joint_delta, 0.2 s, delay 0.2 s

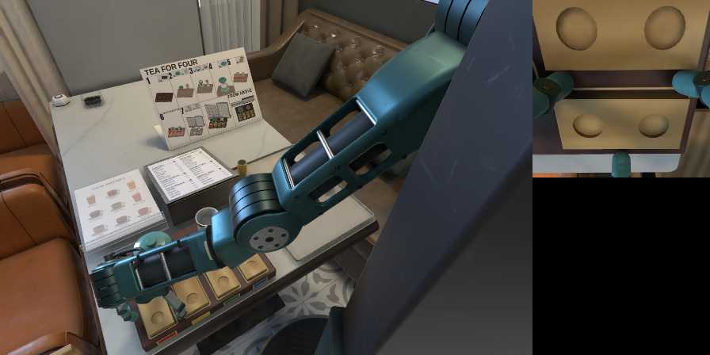R joints -108 38 32 -40 -79 -71, 7 460 46, 0 0 -100, -99 -17 0, 93, tips 0 -52 152, 48 28 153, -50 29 153. Torso joints 764. Base. Camera -259 191 726, 72 8 -69, 13 -99 2

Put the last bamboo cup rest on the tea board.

R502453646506426437494t500502500i498498500m506497500
